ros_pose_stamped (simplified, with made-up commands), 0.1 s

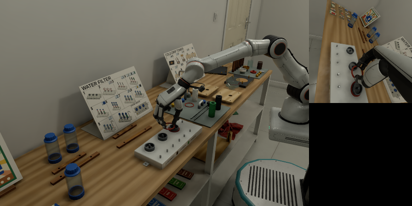R 668 491 890, -1 -1 -100, 78 63 -2, 31, tips 20 41 176, 34 95 179, 9 91 176, -14 61 80, -31 59 72. Base. Camera 322 1490 1517, 35 -83 -44, -92 -39 0
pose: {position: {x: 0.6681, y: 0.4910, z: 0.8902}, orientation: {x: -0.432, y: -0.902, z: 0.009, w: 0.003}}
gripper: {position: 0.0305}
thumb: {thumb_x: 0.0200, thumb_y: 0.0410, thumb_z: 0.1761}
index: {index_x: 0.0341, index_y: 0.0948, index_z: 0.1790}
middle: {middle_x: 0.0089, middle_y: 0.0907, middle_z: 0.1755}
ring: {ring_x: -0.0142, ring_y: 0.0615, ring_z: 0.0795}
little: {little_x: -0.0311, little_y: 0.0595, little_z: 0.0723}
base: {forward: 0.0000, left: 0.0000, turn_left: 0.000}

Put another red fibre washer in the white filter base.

pose: {position: {x: 0.6854, y: 0.5217, z: 0.8849}, orientation: {x: -0.432, y: -0.902, z: 0.001, w: -0.001}}
gripper: {position: 0.0159}
thumb: {thumb_x: 0.0229, thumb_y: 0.0565, thumb_z: 0.1720}
index: {index_x: 0.0322, index_y: 0.0824, index_z: 0.1757}
middle: {middle_x: 0.0088, middle_y: 0.0908, middle_z: 0.1759}
ring: {ring_x: -0.0147, ring_y: 0.0612, ring_z: 0.0796}
little: {little_x: -0.0305, little_y: 0.0594, little_z: 0.0724}
base: {forward: 0.0000, left: -0.0002, turn_left: 0.000}
